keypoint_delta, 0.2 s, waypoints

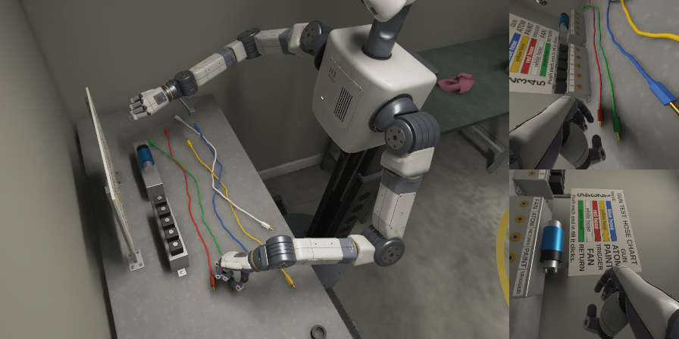R -351 835 916, -85 52 -7, -16 -39 -91, 13, tips 17 27 106, 17 67 108, 6 44 74, -10 40 66, -22 39 60. L 9 983 393, -29 85 -45, 81 -3 -58, 14, tips 18 -27 106, 17 -67 108, 6 -44 74, -10 -40 66, -21 -39 59. Base. Camera 1026, 7 76 64, 100 -9 0

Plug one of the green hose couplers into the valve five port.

R500509505527526541508525538t500500500i500500500m500500500r500500500l500500499 L500500500504500498496501503t500500500i501499500m500500500r500500500l500500500 B500500500
